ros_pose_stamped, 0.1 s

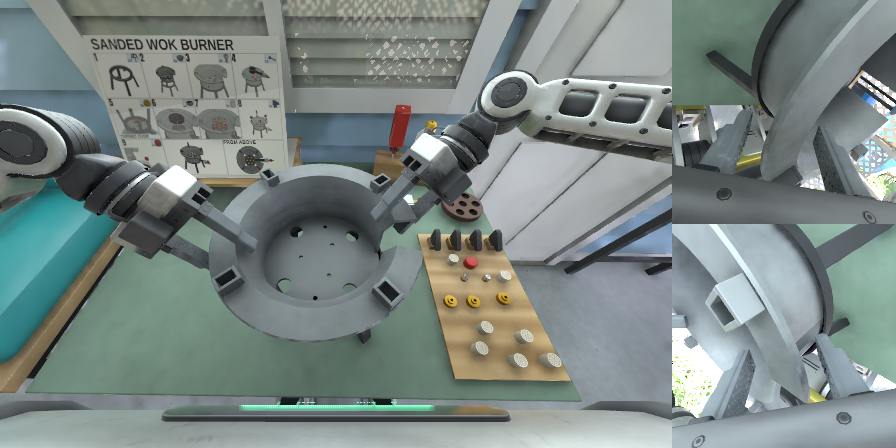R 342 -89 217, -37 62 -69, 18 -68 -71, 58. L 276 148 217, -16 -64 -75, 22 -76 61, 58. Base. Head 0 52. Camera 115 0 496, 62 0 -79, 0 -100 0
right_pose: {position: {x: 0.3423, y: -0.0888, z: 0.2168}, orientation: {x: -0.906, y: -0.155, z: 0.141, w: 0.367}}
right_gripper: {position: 0.0576}
left_pose: {position: {x: 0.2763, y: 0.1479, z: 0.2174}, orientation: {x: 0.932, y: 0.077, z: -0.113, w: 0.336}}
left_gripper: {position: 0.0581}
base: {forward: 0.0000, left: 0.0000, turn_left: 0.000}
head: {pan: 0.001, tilt: 0.908}

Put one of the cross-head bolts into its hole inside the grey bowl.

right_pose: {position: {x: 0.3421, y: -0.0900, z: 0.2158}, orientation: {x: -0.907, y: -0.154, z: 0.142, w: 0.365}}
left_pose: {position: {x: 0.2759, y: 0.1483, z: 0.2169}, orientation: {x: 0.933, y: 0.077, z: -0.114, w: 0.333}}
base: {forward: -0.0002, left: 0.0000, turn_left: 0.000}
head: {pan: 0.002, tilt: 0.906}
